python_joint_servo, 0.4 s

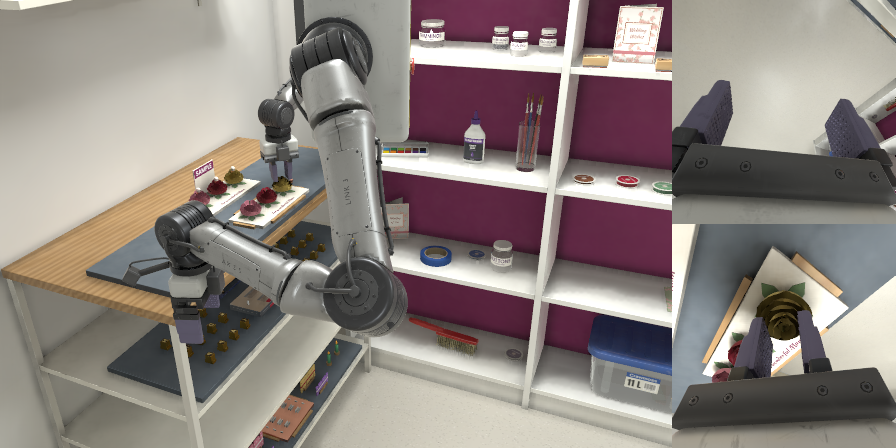R joints 15 78 -62 128 48 -64 -59, 256 -374 77, 0 0 -100, -90 -43 0, 29. L joints -22 44 1 132 42 -101 28, 266 363 112, 0 0 -100, 0 -100 0, 94. Torso joints 549. Base. Camera -79 1251 742, 10 -89 -45, -99 -10 -4
right.servo_j([0.258, 1.370, -1.084, 2.242, 0.840, -1.115, -1.034])
right.gripper.move(0.029)
left.servo_j([-0.378, 0.771, 0.023, 2.312, 0.732, -1.761, 0.486])
left.gripper.move(0.094)
torso.move(0.549)
base.move(0.000, 0.000, 0.000)

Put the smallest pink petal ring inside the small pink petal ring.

right.servo_j([0.266, 1.444, -1.068, 2.233, 0.911, -1.065, -1.095])
left.servo_j([-0.377, 0.771, 0.022, 2.313, 0.732, -1.761, 0.487])
